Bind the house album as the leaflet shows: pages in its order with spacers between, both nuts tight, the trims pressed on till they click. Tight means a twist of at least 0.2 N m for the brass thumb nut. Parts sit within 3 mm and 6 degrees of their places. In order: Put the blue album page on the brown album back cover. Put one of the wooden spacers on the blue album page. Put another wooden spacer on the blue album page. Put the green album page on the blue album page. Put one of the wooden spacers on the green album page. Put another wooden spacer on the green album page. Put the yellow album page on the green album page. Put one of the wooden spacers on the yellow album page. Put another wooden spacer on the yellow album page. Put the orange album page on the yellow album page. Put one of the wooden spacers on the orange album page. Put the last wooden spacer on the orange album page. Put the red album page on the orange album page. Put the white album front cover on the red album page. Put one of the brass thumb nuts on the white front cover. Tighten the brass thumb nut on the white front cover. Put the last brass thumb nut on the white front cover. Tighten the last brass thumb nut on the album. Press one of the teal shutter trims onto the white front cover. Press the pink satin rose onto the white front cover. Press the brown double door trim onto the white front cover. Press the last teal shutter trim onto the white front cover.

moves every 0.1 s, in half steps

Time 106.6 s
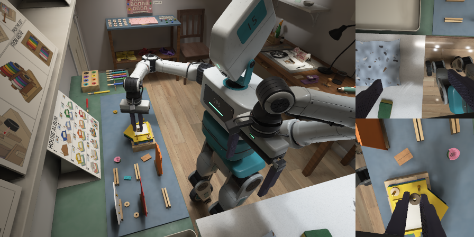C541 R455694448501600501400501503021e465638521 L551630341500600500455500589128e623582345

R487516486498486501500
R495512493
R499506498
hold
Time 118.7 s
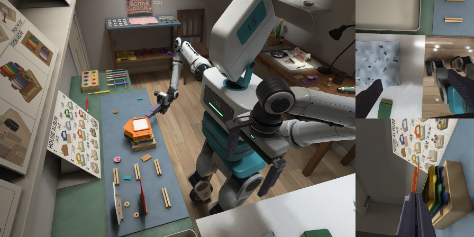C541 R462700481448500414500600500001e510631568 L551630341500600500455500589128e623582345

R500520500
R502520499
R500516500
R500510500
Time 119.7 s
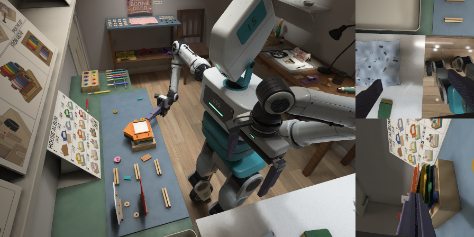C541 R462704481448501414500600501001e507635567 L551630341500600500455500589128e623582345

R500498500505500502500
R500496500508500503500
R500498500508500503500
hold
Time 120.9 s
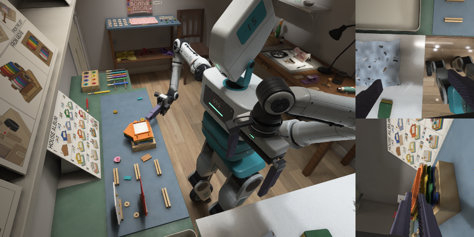C541 R462704482448504415498600506012e509633568 L551630341500600500455500589128e623582345

R500500520
R501500523
R502500519
R499500513
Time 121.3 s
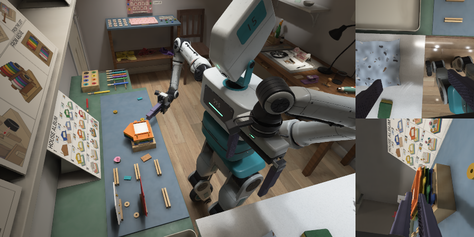C541 R462704486448504415498600506012e510631568 L551630341500600500455500589128e623582345

hold
hold
hold
R500484500501500502524
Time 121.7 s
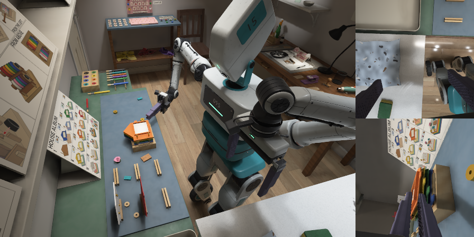C541 R462704487448504415498600506012e510631568 L551630341500600500455500589128e623582345

R499468498
R488452492502500499500
R473442483504500498500
R450452469506498499500
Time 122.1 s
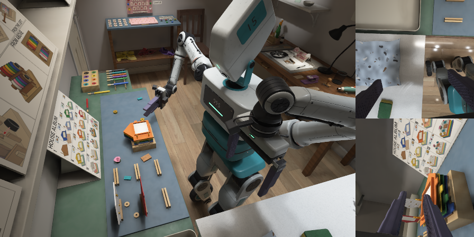C541 R459694485448506415498600508033e515623569 L551630341500600500455500589128e623582345

R429470457506498499500
R417484449508498499500
R414490446511496500500
R415494443513496501500
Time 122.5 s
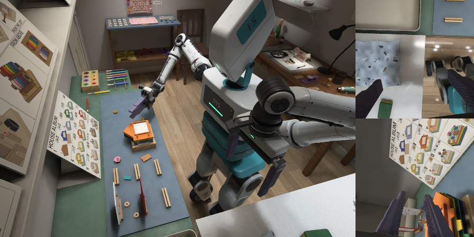C541 R440689472451512414498599516036e512627568 L551630341500600500455500589128e623582345

R418500442517496499500
R428504444519496498500
R438506446519494498500
R451508456516496497500
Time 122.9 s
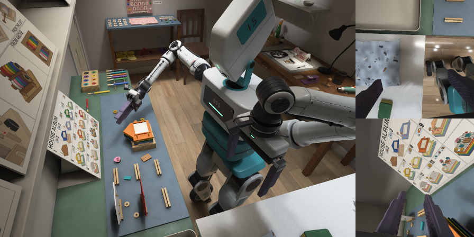C541 R425690460456525414497596529036e503636565 L551630341500600500455500589128e623582345

R469506470514498498500
R487504480513496499500
R492504482513498499500
R494504481511498500500
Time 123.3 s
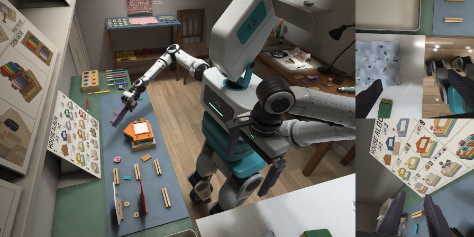C541 R421691455457533416497592538036e499641563 L551630341500600500455500589128e623582345

R493504479511496500500
R500508480514496498500
R512508482516496497500
R516508482517496499500
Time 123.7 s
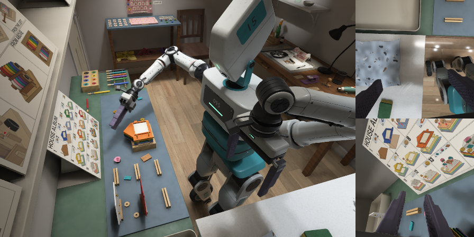C541 R422692451461542419496588548036e496643561 L551630341500600500455500589128e623582345

R516510482517494499500
R523512473521492498500
R530516459530490498500
R532520447534490498500
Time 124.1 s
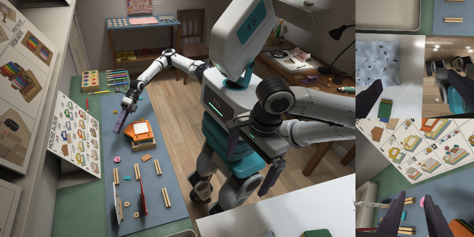C541 R428695443467558426493577563036e491645558 L551630341500600500455500589128e623582345

R531520441536492498500
R530520433536492498500
R529522426534490498500
R531524419534490498500
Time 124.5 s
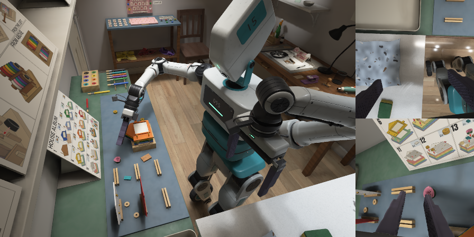C541 R435700427473576441489558581036e477652542 L551630341500600500455500589128e623582345

R530526413533490497500
R528526409532490497500
R528526409532490497500
R526524408530490498500
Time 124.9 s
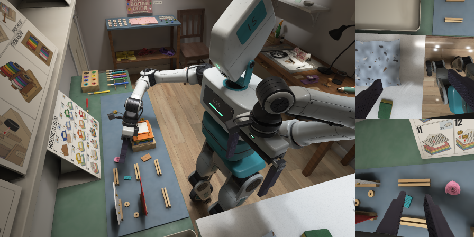C541 R441705407478589460483537591036e464655512 L551630341500600500455500589128e623582345

R525524406528490499500e483484359
R525524406526492500500
R523524407526492500500
R521524406526492500500
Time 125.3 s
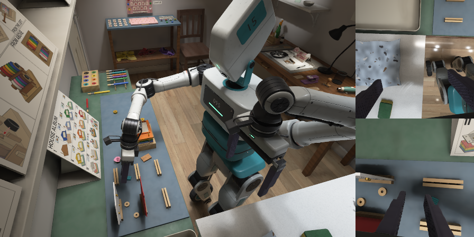C541 R446711387482596479478517596036e464651480 L551630341500600500455500589128e623582345

R521524406523492499500
R520524415522492499500
R516524430517494499500
R511520445512496502500
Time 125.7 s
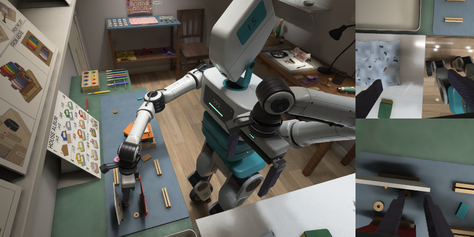C541 R450716370484599494473501596036e478648449 L551630341500600500455500589128e623582345

R505516465505496502500
R502512484
R499508494500500500500
hold
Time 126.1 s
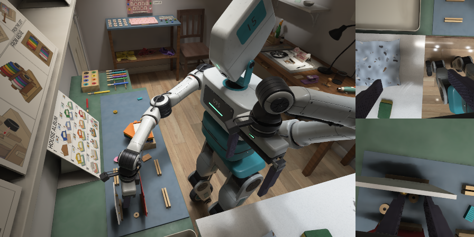C541 R451718366484599496472499596036e486648440 L551630341500600500455500589128e623582345

R499500498
hold
R498502501
R500508500
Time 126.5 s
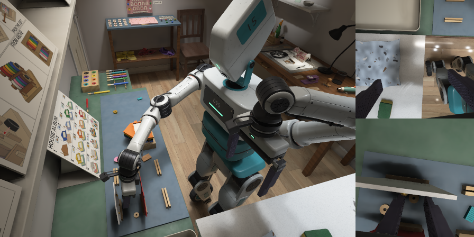C541 R451719366483599496472499596036e486648440 L551630341500600500455500589128e623582345

R500516500
R502524499498498501500
R502526499
R500522500
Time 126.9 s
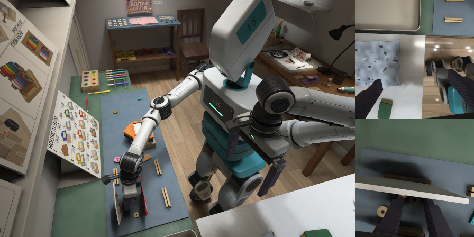C541 R451724366483598495471500596036e485651441 L551630341500600500455500589128e623582345

R500512500
hold
R500502500
hold
